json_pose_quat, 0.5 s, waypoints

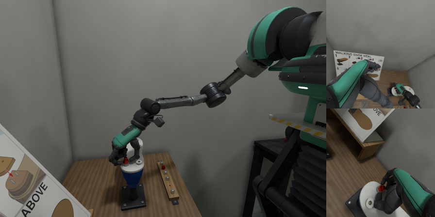R 523 -247 168, -1 -1 -100, 95 31 -1, 13, tips 17 27 106, 17 66 108, 6 44 70, -10 41 61, -21 39 55. L 498 30 646, -4 -73 -68, -93 -22 29, 96, tips 15 12 123, 21 -106 124, 4 -106 125, -13 -107 122, -28 -104 102. Base. Camera 514 262 494, -23 -94 -24, -97 23 2
{"right": {"position": [0.523, -0.247, 0.168], "rotation": [0.000, -0.587, -0.809, 0.008], "gripper": 0.013, "thumb": [0.017, 0.027, 0.106], "index": [0.017, 0.066, 0.108], "middle": [0.006, 0.044, 0.070], "ring": [-0.010, 0.041, 0.061], "little": [-0.021, 0.039, 0.055]}, "left": {"position": [0.498, 0.030, 0.646], "rotation": [0.340, 0.754, -0.521, 0.211], "gripper": 0.096, "thumb": [0.015, 0.012, 0.123], "index": [0.021, -0.106, 0.124], "middle": [0.004, -0.106, 0.125], "ring": [-0.013, -0.107, 0.122], "little": [-0.028, -0.104, 0.102]}, "base": [0.000, 0.000, 0.000]}

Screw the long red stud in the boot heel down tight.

{"right": {"position": [0.526, -0.246, 0.169], "rotation": [0.001, -0.118, -0.993, 0.005], "index": [0.017, 0.067, 0.108], "middle": [0.006, 0.044, 0.074], "ring": [-0.010, 0.040, 0.065], "little": [-0.021, 0.038, 0.058]}}
